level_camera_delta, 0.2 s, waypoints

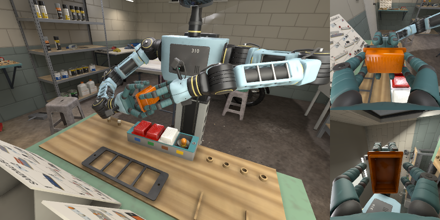R -49 208 482, 85 -39 -35, 36 92 -15, 76, tips 19 -46 131, 19 46 131, -19 46 131, -19 -45 131. L -33 202 475, -85 40 34, 37 0 93, 77, tips 19 46 131, 19 -47 132, -19 -47 132, -19 46 132. Base. Camera 464, 2 47 89, 100 -4 0

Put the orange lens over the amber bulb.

R500500500500500500501t500500500i500500500m500501500r500499500 L501500500500500500485t500492500i500511500m500511500r500489500 B500500500
